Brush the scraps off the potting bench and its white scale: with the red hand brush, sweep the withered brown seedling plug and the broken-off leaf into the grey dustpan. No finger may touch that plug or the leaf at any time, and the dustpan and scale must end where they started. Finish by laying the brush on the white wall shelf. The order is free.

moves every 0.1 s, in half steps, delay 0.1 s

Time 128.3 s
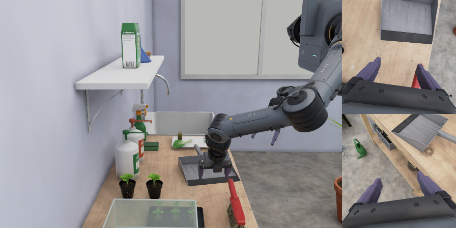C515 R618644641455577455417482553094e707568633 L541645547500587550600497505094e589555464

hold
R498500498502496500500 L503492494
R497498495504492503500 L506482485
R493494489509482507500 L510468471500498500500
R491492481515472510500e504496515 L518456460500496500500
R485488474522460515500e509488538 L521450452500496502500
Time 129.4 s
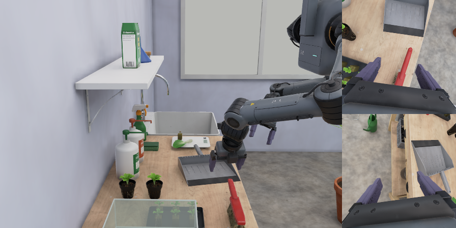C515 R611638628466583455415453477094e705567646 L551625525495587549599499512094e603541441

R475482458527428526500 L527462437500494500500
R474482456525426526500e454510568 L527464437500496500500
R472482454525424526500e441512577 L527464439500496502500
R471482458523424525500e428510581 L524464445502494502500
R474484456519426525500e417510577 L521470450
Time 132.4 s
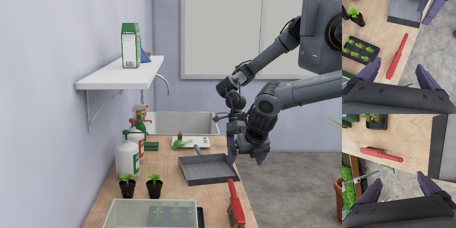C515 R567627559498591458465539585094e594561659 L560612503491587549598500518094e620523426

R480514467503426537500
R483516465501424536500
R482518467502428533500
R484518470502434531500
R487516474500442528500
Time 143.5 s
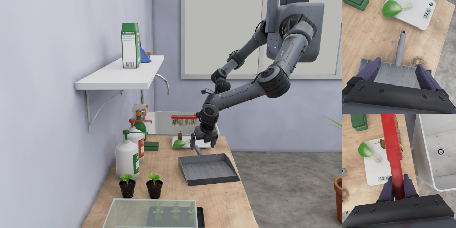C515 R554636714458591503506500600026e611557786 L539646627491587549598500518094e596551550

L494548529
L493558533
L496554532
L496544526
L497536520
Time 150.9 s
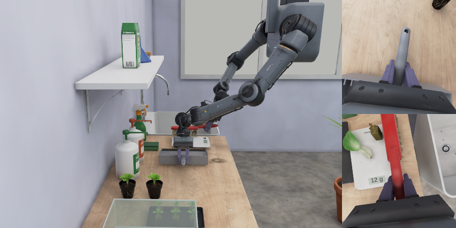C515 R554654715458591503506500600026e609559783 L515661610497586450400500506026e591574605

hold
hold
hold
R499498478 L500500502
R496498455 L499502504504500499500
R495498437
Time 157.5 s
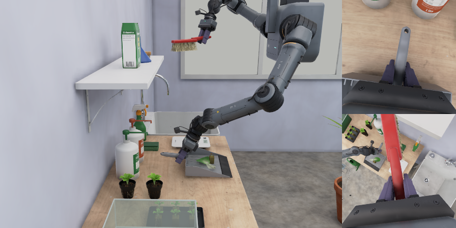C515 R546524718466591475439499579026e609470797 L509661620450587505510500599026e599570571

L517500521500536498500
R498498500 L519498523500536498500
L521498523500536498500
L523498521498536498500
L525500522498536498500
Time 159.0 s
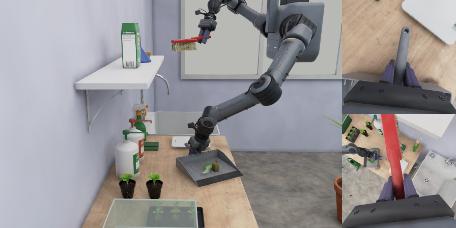C515 R546524718466590474440500580026e609470798 L530661636480587546592500540026e593561563

L527502506498528500500
L522504503498520500500
L510502501498510500500
hold
L500500498496502499500
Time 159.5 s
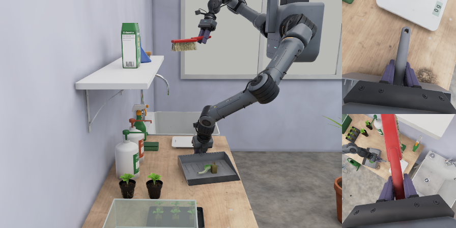C515 R546524718466590474440500580026e609470798 L537662638491587549598500518026e591560564

hold
hold
hold
hold
R499498496 L500506500
R495496493 L500516500500500500528
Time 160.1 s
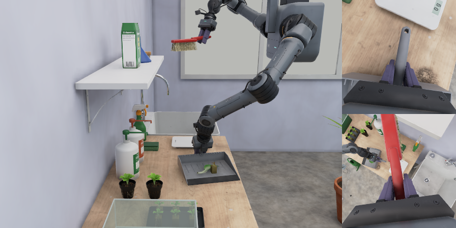C515 R546524718466590474440500580026e609470798 L537662637492587548598500518026e591560564

R497496495500498500500
L500504498
hold
hold
hold
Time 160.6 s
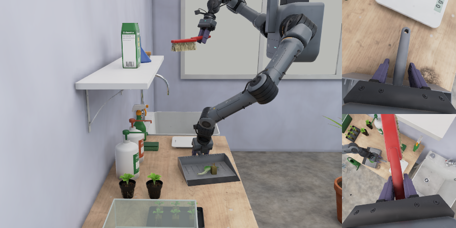C515 R545524717467591474439500579026e608469797 L537664637492587548598500517054e591560565

L500496498
L502478488
L503458476
L508434459500496500500
L517420450500492500500
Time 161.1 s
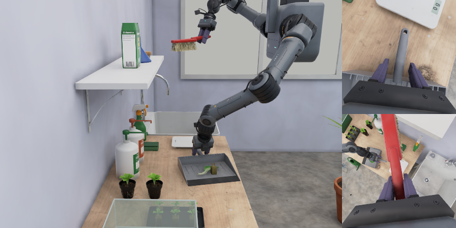C515 R545524718467591474439500579026e608469797 L537659635491587548598500518054e592558561

L528418441500484500500
L536424440500476500500
L543428437502468500500
L545430438502466500500
L547430436500466498500
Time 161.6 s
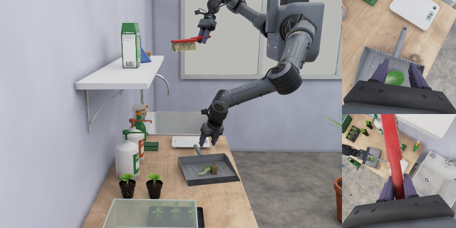C515 R545524718467591474439500579026e608469797 L545638619482587546593501536054e605544539

L547430438500464498500
L547432438502464500500
L545434439502466500500
L535446450500474500500
L525462465500482500500
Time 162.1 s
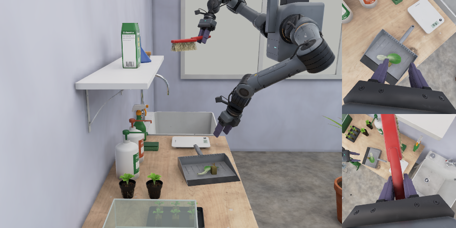C515 R545524717467591474439500579026e608469797 L558619602468587538577500564054e623521525

L512482484500490500500
L505496495
hold
hold
hold
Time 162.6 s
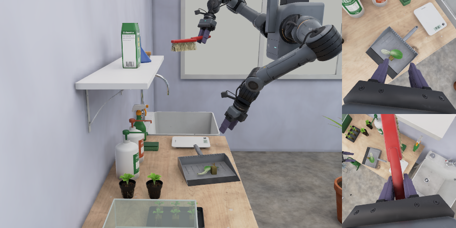C515 R545524717467591474439500579026e608469797 L562613597465587535571500571054e627513523

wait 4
B500502500
B500508500
L498500498 B501516500
B501525500
B501533500
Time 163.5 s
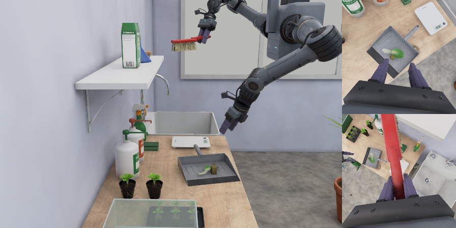C515 R545524714467591474439500579026e608469793 L561614594465587535571500571054e627513519

B501540500
L500500498 B502546500
B502552500
B502558501
B503562501
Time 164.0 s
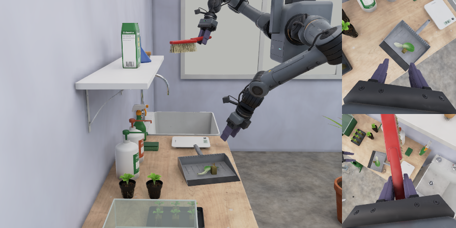C515 R543524691467591475439500579026e606469771 L559614571465587535571500571054e625513497

B503565500
R498498500 B503568500
B502570500
B502570500
B503569500
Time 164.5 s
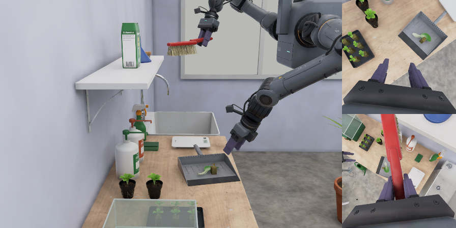C515 R539524655467591474439500579026e602469734 L556614534465587535571500571054e621513460

B503567501
B503565501
B502561500
B502556500
B502551500
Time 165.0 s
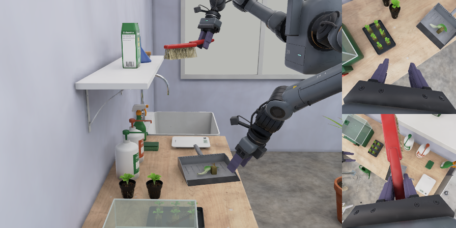C515 R536524618467591474439500579026e598469698 L553614498465587535571500571054e618513424

B502545500
B502539500
B501531500
B501523500
B500515500
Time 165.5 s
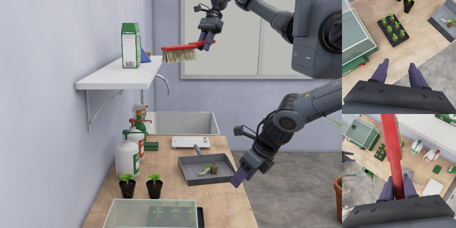C515 R533524595467591474439500579026e596469674 L550614474465587535571500571054e616513400

B500507500
hold
hold
hold
hold
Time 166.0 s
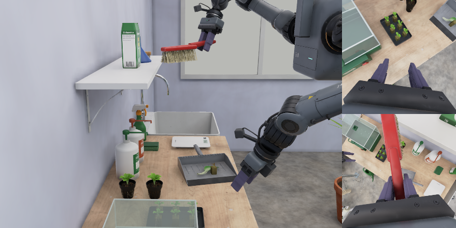C515 R533524591467591474439500579026e596469670 L550614471465587535571500571054e616513397

R481500491
R458500480
R434500467
R417498460500500502500
R411500458500502500500
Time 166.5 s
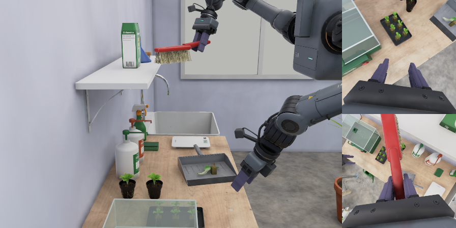C515 R525524587467591474439500579026e589467665 L550614471465587535571500571054e616513397

R409500455e441482429
R409500455
R409500457500500502500
R409500455
R409500455
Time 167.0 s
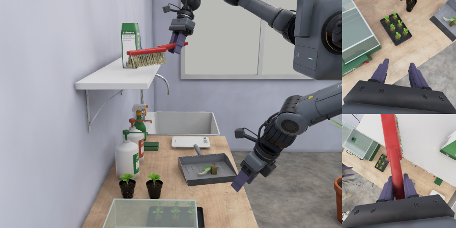C515 R500525575468592475439500579026e573464646 L550614471465587535571500571054e616513396

R409498455
R409500457500502502500
R419506461
R432516466
R458528480
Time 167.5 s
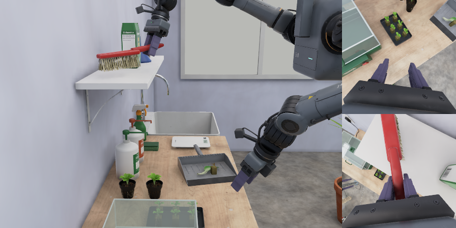C515 R476526563469592476440500580026e561466621 L550614470465587535571500571054e616513396

R483536494500500502500
R496530499
R498518500
R500510500
hold
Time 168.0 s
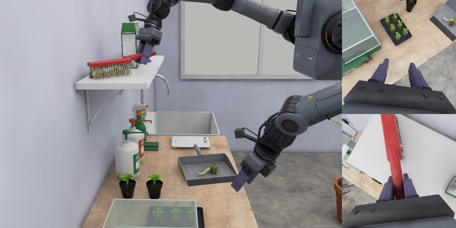C515 R471534561467591476440500580026e557471617 L550614471465587535571500571054e616513396

hold
hold
R502504502503500496528
hold
hold
hold
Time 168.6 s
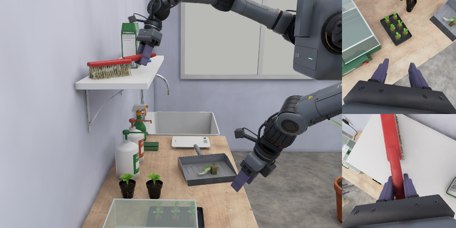C515 R471534561467591476440500580032e557471617 L550614470465587535571500571054e616513396

hold
hold
R504490501
R509474505
R516452512
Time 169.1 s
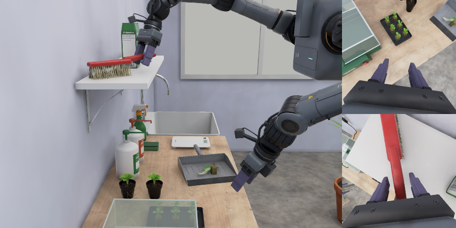C515 R471534561468592476440500580054e557471616 L550614470465587535571500571054e616513396

R524432519
R525422522
R528420520
R524430517
R518446513
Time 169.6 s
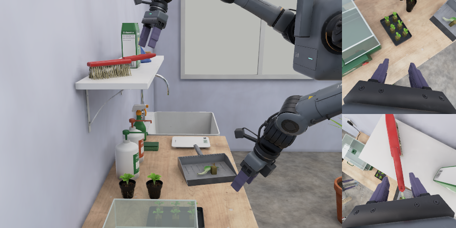C515 R477516566468592476440500580054e563461620 L550614470465587535571500571054e616513396

R511468508
hold
hold
R500500500
hold
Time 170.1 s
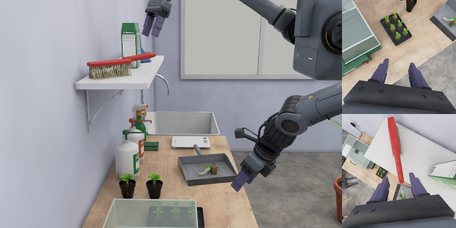C515 R480508568468592476440500580054e566457621 L550614470465587535571500571054e616513396

hold
hold
R500502502
hold
hold
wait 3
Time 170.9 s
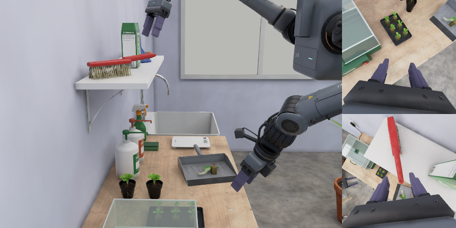C515 R480508568468592476440500580054e566458621 L550614470465587535571500571054e616513396

hold
hold
hold
hold
hold
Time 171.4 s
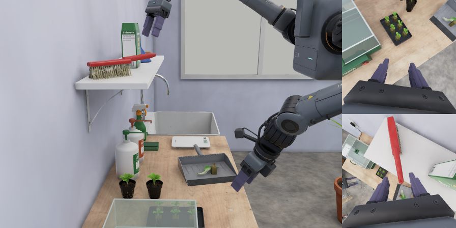C515 R480508568468592476440500580054e566458621 L550614470465587535571500571054e616513396

done
